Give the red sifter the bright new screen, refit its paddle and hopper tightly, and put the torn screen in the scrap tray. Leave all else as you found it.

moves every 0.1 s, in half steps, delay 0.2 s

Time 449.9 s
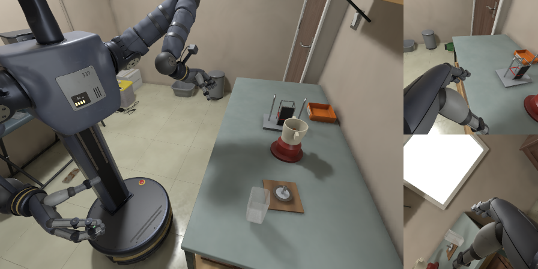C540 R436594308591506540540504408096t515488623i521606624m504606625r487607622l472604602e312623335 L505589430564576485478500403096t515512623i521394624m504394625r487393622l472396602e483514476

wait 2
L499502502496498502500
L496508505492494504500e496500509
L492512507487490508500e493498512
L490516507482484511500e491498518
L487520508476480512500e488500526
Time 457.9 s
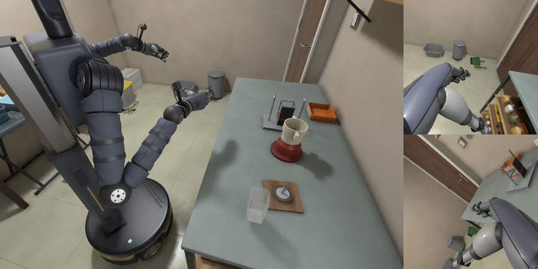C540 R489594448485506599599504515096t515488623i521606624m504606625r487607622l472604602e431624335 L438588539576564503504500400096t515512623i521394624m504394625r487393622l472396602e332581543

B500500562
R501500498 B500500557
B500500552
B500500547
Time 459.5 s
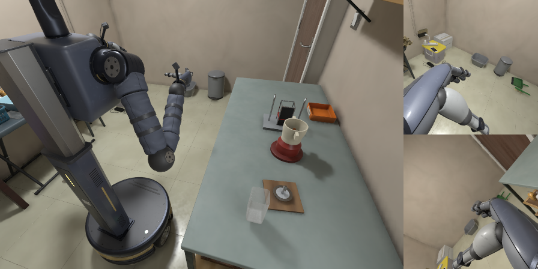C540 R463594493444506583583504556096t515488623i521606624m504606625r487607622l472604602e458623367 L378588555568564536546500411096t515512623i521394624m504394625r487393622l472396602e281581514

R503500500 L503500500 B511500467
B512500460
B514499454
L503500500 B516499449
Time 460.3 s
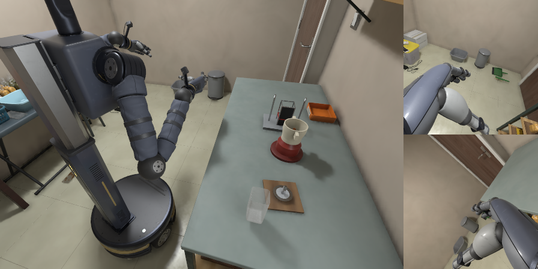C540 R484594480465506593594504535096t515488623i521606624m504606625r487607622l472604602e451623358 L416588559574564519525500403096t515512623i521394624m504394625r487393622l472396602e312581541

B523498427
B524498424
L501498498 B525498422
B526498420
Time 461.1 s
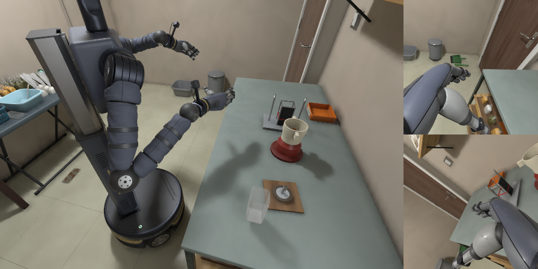C540 R515594440510506599599504490096t515488623i521606624m504606625r487607622l472604602e431623345 L489588541575564484479500402096t515512623i521394624m504394625r487393622l472396602e389581572

B526498418
B526498419
B526498421
B525498424
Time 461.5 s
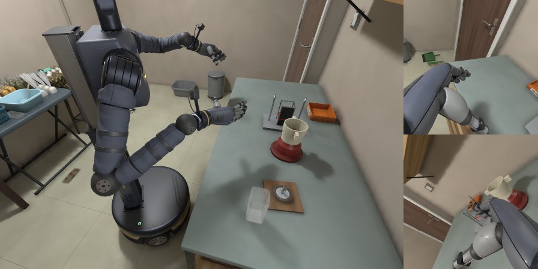C540 R523594413535506594594504465096t515488623i521606624m504606625r487607622l472604602e418623343 L524588517568564466455500411096t515512623i521394624m504394625r487393622l472396602e434582573

B523498427
B522498430
B521498434
R499500502 B520498439
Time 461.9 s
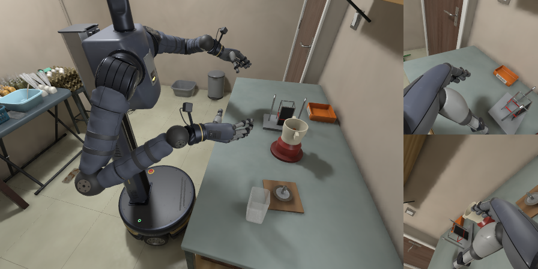C540 R524594387556506583583504444096t515488623i521606624m504606625r487607622l472604602e405623344 L550588488558564450435500424096t515512623i521394624m504394625r487393622l472396602e476582563

L499500502 B519498444
B517498450
B515499455
B513499460
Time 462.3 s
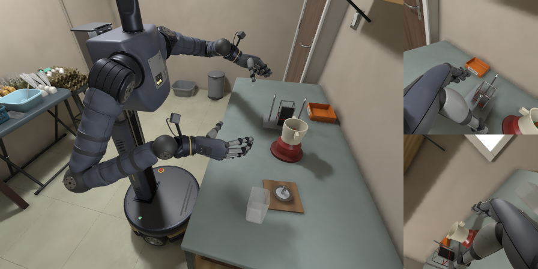C540 R521594366571506570570504429096t515488623i521606624m504606625r487607622l472604602e395623347 L566588460548564440422500438096t515512623i521394624m504394625r487393622l472396602e507582548

B511499465
B509499472
B507499478
R500498503 B504499485
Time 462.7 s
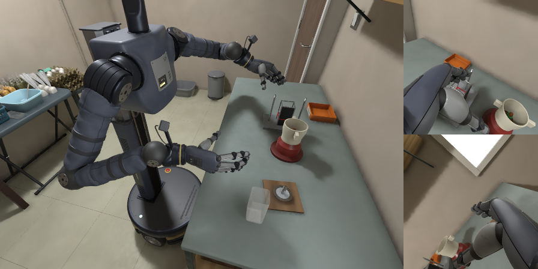C540 R516594353579506561561504421096t515488623i521606624m504606625r487607622l472604602e390623350 L573588441540564435414500448096t515512623i521394624m504394625r487393622l472396602e526581535

L499498504 B502499491
hold
R500500500
hold
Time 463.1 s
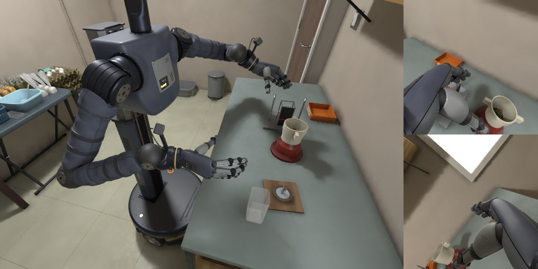C540 R515594348582506557557504418096t515488623i521606624m504606625r487607622l472604602e388623351 L575588433537564433412500452096t515512623i521394624m504394625r487393622l472396602e532581530

hold
B500500500
Rt515509502i501506498m500502500
Rt545536498i502518491m500514497r499507498l499501499
Rt559565481i504527484m500523494r498516493l497504498
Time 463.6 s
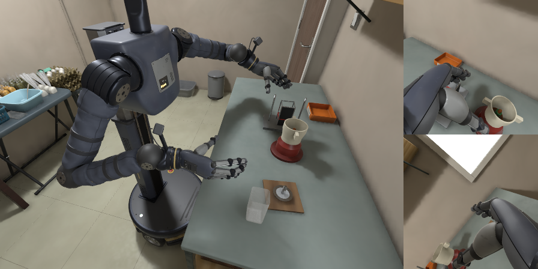C540 R514594348582506557557504418096t515488623i521606624m504606625r487607622l472604602e388623351 L575588433536564433412500453096t515512623i521394624m504394625r487393622l472396602e533581530

Rt540585461i504530477m500534485r496530483l493511492
Rt500580454i503519484m501528484l490519483
Rt479552469m501521484r497519484l492513488
Rt482523487i501501498r499509491
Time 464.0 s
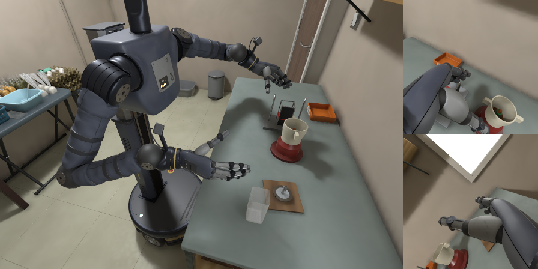C540 R514594348582506557557504418067t579551606i525632609m504632618r485625614l469608600e388623351 L575588433536564433412500453096t515512623i521394624m504394625r487393622l472396602e532581530

Rt491504500i497492508m500499501r499505495l498500499
Rt496489509i491464524m499465520r500482514l500494505
Rt490475512i490433526m499415512r503435520l504462516
Rt480462508i495422515m501403470r507404489l513429500
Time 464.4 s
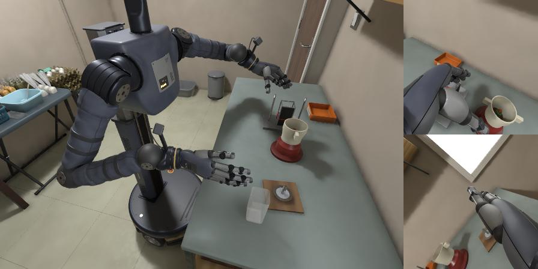C540 R514594348582506557557504418029t560601576i526639602m505651604r483644598l461620589e388623351 L575588433536564433412500453096t515512623i521394624m504394625r487393622l472396602e532581530

Rt468456496i499449501m503435450r507423453l515430468
Rt476469493i501480497l506461458
Ri500496499r501494477l504491474
Rt494494498i500498500r500499493l503500493
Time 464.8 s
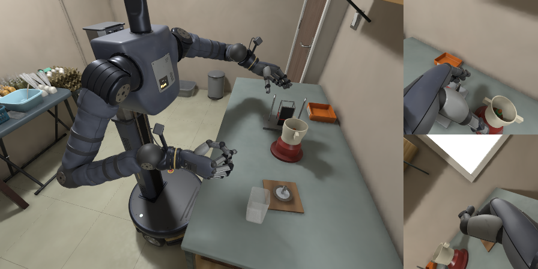C540 R514594348582506557557504418000t537564587i517556627m505547588r489546593l472548590e388623351 L575588433536564433412500453096t515512623i521394624m504394625r487393622l472396602e532581530

Rt498499498i501496499r500500495l502500496
Rt498498499i500498499 Li499500500m500505500r500501500
Rt497498499i500498500 Li497500500m500529496r500518501l500505503
Rt499499499l500500499 Li496500500m501553477r500547490l503533506
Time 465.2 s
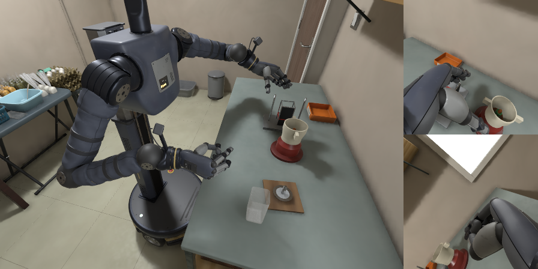C540 R514594348582506557557504418000t524546582i517549625m506544575r490540568l477539563e388623351 L575588433536564433412500453096t515512623i521394624m504394625r487393622l472396602e533581530

Rt499500500 Li495500500m502552460r502562461l507560489
Lm502530456r503543450l507556460
Rt499500500 Lr502517459l502528455
Lm500501489l501504471
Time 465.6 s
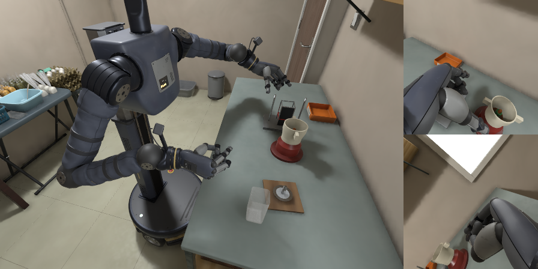C540 R514594348582506557557504418000t522544580i517547624m506544575r490540566l478539560e388623351 L575588433536564433412500453076t515512623i517395624m505447602r488443608l476433607e532581530

Lm500500497r500500494l501499492
Lt500498501i500506502r500500497l501500496
R503500502497498500500 L502508497t500490502i500516502
R511500506493496500500 L505522494502502501500t500488501
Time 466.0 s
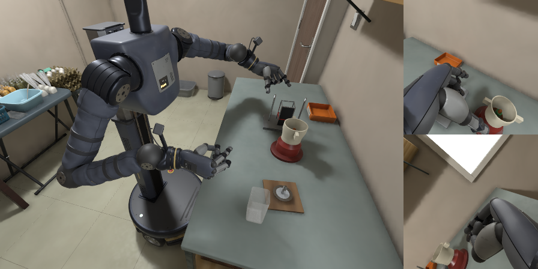C540 R514594348582506557557504418000t521544580i517547624m506544575r490540566l478539560e388623351 L575588433536564433412500453072t515512623i515395624m506456575r490460568l479461562e532581530

R522502511486492499500 L508542489502506501500t500487501i500505500
R530504517480488500500 L512560484502508501500i500502499
R536502522474484501500 L514580478504510501500
R541502525470482503500i500499500 L518592473506512502500t500504499i500501500e493528490
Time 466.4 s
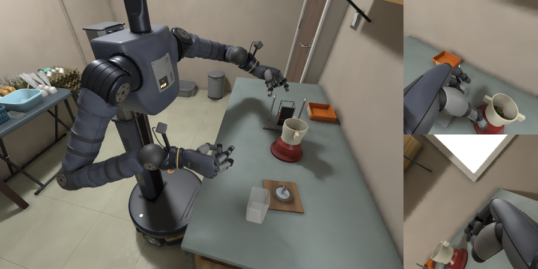C540 R517594349580509559559499420000t521544580i517547624m506544575r490540566l478539560e390623347 L576592432535565432411500454053t515501626i515410626m506456575r490460566l479461560e532583530

R545504526469482502500 L519596472506512502500t500493500i501512500m500500498r500499499l500500498e494528488
R547504527467482501500i500501500 L518596473506512502500t500500499i500501500m500501500r500499500l500500499e494532485
R546502529467480501500i500501500 L515588476503510502500t500492500i500508500m500500499r500500499e495530484
R546502529467480501500 L514576481503510502500t500502499i500493500m500500501r500500501l500500501
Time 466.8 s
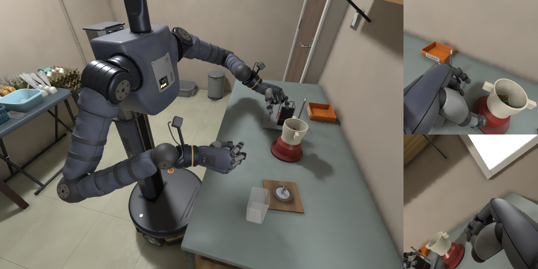C540 R525595355572523565569483430000t521544580i517547624m506544575r490540566l478539560e400620335 L579612426528568432407501462047t515497625i515413626m506456574r490460566l479461559e530590528

R544502528467482501500 L511556486i500495500
R544502528469482502500i500502501 L506536489502504501500
R545502531469480502500 L504516495
R545502531467480501500
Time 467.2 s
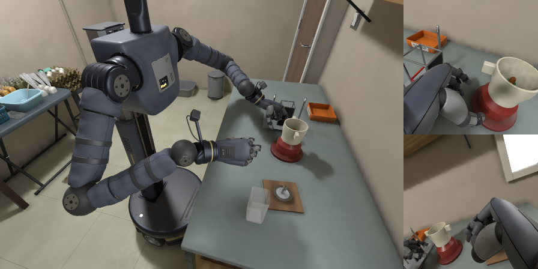C540 R535597362562540567578468447000t521544580i518546624m506544575r490540566l478539560e414615323 L582629422522570433405500469045t515494624i515413626m506456574r490460566l479461559e529596525

R546502529467482501500 L500500500
R545502531469482502500
R545502531469480502500
R546502532468480499500
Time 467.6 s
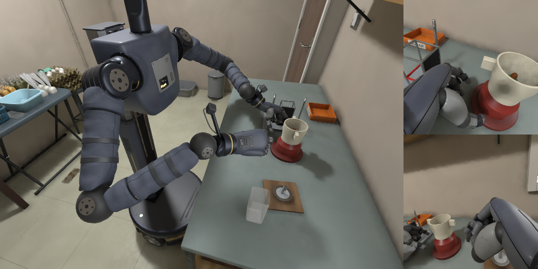C540 R545598368552557563585458468000t521544580i518548625m506544575r490540566l478539560e430609316 L582631421521571433405500470047t515495624i515411625m506456574r490460566l478461560e529597524

R546502532468482499500
R543502532467482501500
R543502532467480501500
R546502532467480501500
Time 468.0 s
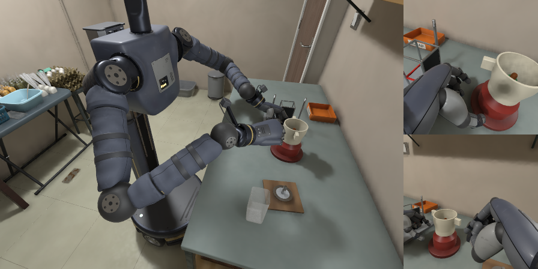C540 R555600374543572555588454492000t521544580i518548625m506544575r490540566l478539560e446604314 L582631421521571433405500470047t515495624i515411625m506456574r490460566l478461560e529597524

R546504532469482502500
R545504531469482502500
R543504532468482499500
R543504532468482499500
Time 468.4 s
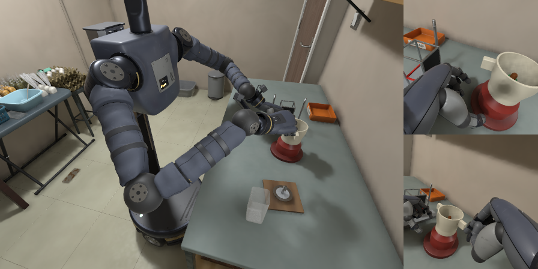C540 R565601381535584541588456517000t521544580i518548625m506544575r490540566l478539560e463597317 L582631421521571433405500470047t515495624i515411625m506456574r490460566l478461560e529597524

R540502530470484500500
R535502526474486501500
R526502519483488500500
R516502512488492499500
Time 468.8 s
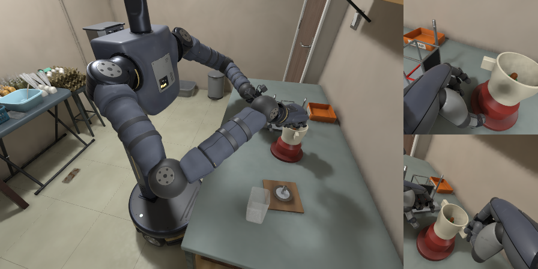C540 R574602387530592524585463538000t521544580i518548625m506544575r490540566l478539560e477591322 L582631421521571433405500470047t515495624i515411625m506456574r490460566l478461560e529597524

R506500505
R502500501497500500500
hold
hold
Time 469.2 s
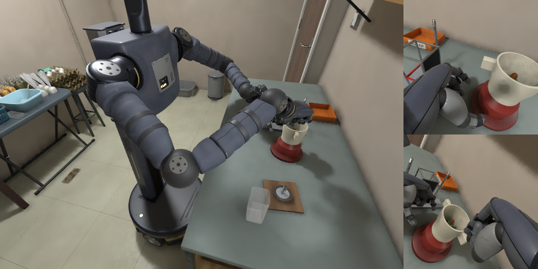C540 R578603390528594517582467547000t521544580i518548625m506544575r490540566l478539560e483588326 L582631421521571433405500470047t515495624i515411625m506456574r490460566l478461560e529597524

R500506500 L501504496
R501514498 L502510491
R502526497501500498500 L504518485
R504534498 L507524480
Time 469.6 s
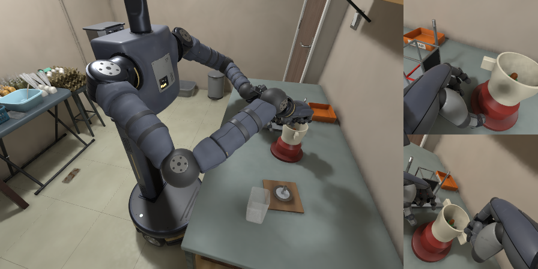C540 R579603390528595516582468547000t521544580i518548625m506544575r490540566l478539560e483588326 L582631421521571433405500470047t515495624i515411625m506456574r490460566l478461560e529597524

R503536500 L508530476
R501530498 L509534474501502498500
R500524500 L508534479e504512478
R500516500 L504532485500500500500
